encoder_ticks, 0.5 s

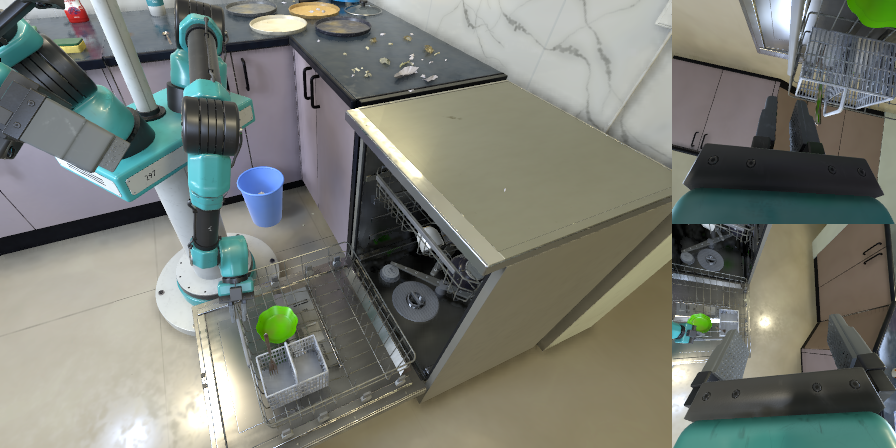R joints 14 5 111 40 28 55, 538 -383 935, 69 37 -62, 72 -42 55, 94. L joints -40 105 93 6 -46 -13, 418 -233 256, 41 -52 -75, 70 70 -11, 18. Camera 881 -514 1128, -34 61 -72, 86 50 2
2206,2108,3312,2507,2363,2671,94,1597,3242,3106,2120,1523,1899,18

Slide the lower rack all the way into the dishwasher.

2207,2108,3312,2507,2363,2670,94,1532,3336,2975,2138,1685,2031,18
